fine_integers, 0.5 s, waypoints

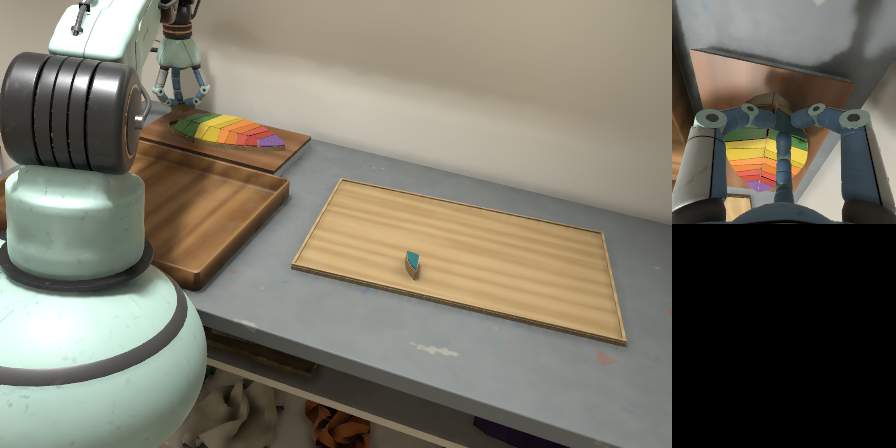R 619 288 67, -2 -3 -100, 95 -31 -1, 20, tips 0 -18 132, 15 8 133, -15 8 133. Base. Camera -535 -459 600, 82 25 -51, 35 -93 10
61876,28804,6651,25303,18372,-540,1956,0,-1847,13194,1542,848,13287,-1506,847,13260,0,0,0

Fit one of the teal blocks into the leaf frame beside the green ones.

61441,28662,5045,25271,18172,-735,512,0,-1561,13016,842,648,12887,-840,708,12870,1,3,-1
